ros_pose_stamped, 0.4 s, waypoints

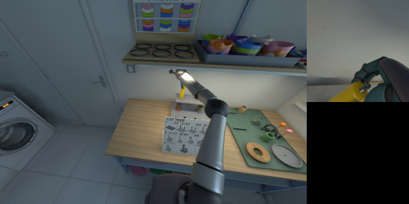R 821 -24 325, 11 -8 -99, 80 -58 13, 28, tips 12 26 124, 24 68 125, 6 69 125, -10 43 56, -22 42 51. Base. Camera 26 163 861, 72 8 -69, 11 -99 0
pose: {position: {x: 0.8206, y: -0.0243, z: 0.3253}, orientation: {x: 0.889, y: 0.452, z: 0.029, w: 0.060}}
gripper: {position: 0.0275}
thumb: {thumb_x: 0.0118, thumb_y: 0.0261, thumb_z: 0.1239}
index: {index_x: 0.0241, index_y: 0.0683, index_z: 0.1250}
middle: {middle_x: 0.0061, middle_y: 0.0690, middle_z: 0.1247}
ring: {ring_x: -0.0100, ring_y: 0.0427, ring_z: 0.0560}
little: {little_x: -0.0219, little_y: 0.0415, little_z: 0.0507}
base: {forward: 0.0000, left: 0.0000, turn_left: 0.000}

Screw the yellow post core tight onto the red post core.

pose: {position: {x: 0.8202, y: -0.0248, z: 0.3254}, orientation: {x: 0.892, y: 0.446, z: 0.029, w: 0.061}}
gripper: {position: 0.0325}
thumb: {thumb_x: 0.0117, thumb_y: 0.0224, thumb_z: 0.1240}
index: {index_x: 0.0244, index_y: 0.0717, index_z: 0.1251}
middle: {middle_x: 0.0063, middle_y: 0.0723, middle_z: 0.1250}
ring: {ring_x: -0.0105, ring_y: 0.0422, ring_z: 0.0566}
little: {little_x: -0.0213, little_y: 0.0417, little_z: 0.0514}
base: {forward: -0.0001, left: -0.0001, turn_left: 0.000}
